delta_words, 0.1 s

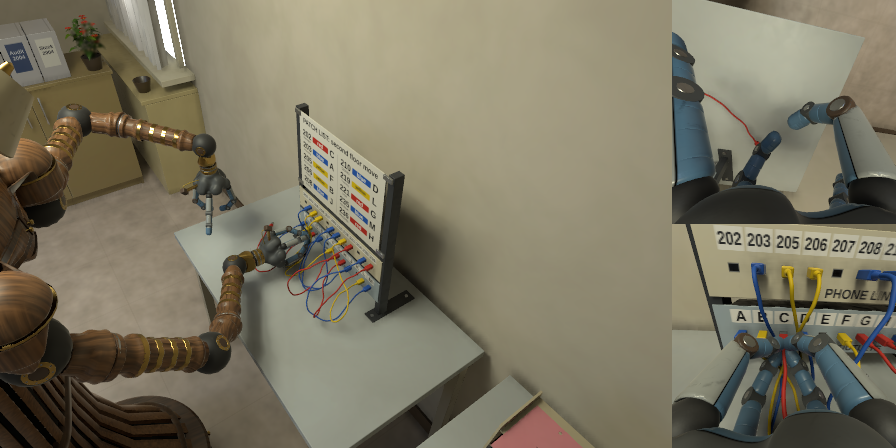R -95 1165 1269, 84 1 55, 40 67 -62, 2, tips 0 -11 177, 11 0 178, 0 11 178, -11 0 178. L -435 1121 1372, 0 100 0, -100 0 -1, 21, tips 0 21 163, 144 0 160, 0 -20 163, -146 0 157. Base. Camera 2049, 1 65 76, 100 -2 0

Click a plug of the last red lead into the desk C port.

R right 8 away 5 tipaway 0 close 2t500513492i480500487m500481487r521500486 L right 0 open 1t500500500i503500497m500500500r500500500 B500500500
